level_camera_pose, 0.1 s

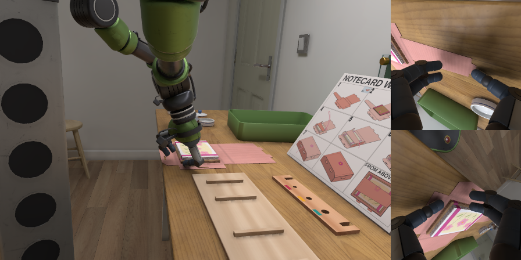R -34 293 747, -15 88 46, -77 -40 51, 42, tips 0 -29 128, 12 31 130, -12 30 130. L -39 289 1101, 31 88 -35, -9 39 92, 49, tips 0 35 131, 12 -31 130, -12 -30 130. Base. Camera 307, 1 26 96, 100 -5 0
R492573437485588546423460551042t500500500i500500500m500500500 L490572525531588465491539592049t500500500i500500500m500500500 B500500500

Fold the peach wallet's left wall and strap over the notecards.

R492575436484587546424460551057t500485505 L491569525531588464492540591049t500499499m500499500
